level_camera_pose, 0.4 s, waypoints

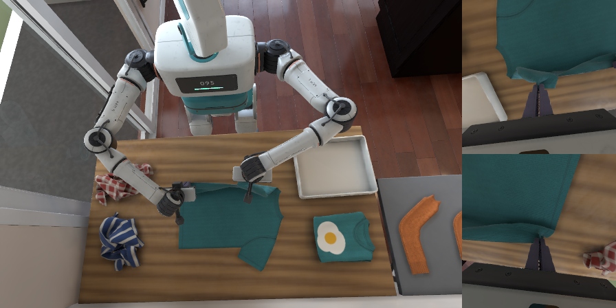R -264 1051 197, -1 91 42, -100 1 -4, 3. L 14 971 198, 0 100 8, -100 -1 5, 4. Base. Camera 1899, -7 95 30, 100 7 0
R434763299499591542400501496003 L504743299500600508400499505004 B500500500

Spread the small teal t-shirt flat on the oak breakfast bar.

R434764304499593537400501496002 L505747308500600502400500497006
